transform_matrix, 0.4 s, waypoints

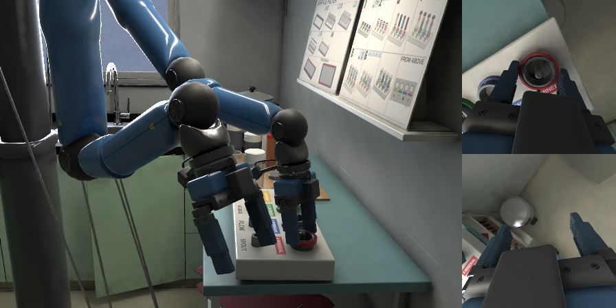R 376 -486 178, 34 -32 -88, -68 -73 0, 94. L 521 -246 81, 15 -14 -98, -68 -74 0, 61. Base. Camera 310 -1028 486, 7 96 -28, 100 -7 2
right matrix: 0.648 -0.680 0.344 0.376 -0.599 -0.733 -0.322 -0.486 0.471 0.003 -0.882 0.178; gripper: 0.094
left matrix: 0.720 -0.678 0.152 0.521 -0.663 -0.735 -0.139 -0.246 0.206 -0.001 -0.979 0.081; gripper: 0.061
base: 0.000 0.000 0.000

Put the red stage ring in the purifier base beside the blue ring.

right matrix: 0.648 -0.680 0.344 0.376 -0.599 -0.733 -0.322 -0.486 0.471 0.003 -0.882 0.177
left matrix: 0.719 -0.678 0.152 0.520 -0.663 -0.735 -0.139 -0.246 0.206 -0.001 -0.978 0.071; gripper: 0.057
base: 0.000 -0.001 0.000
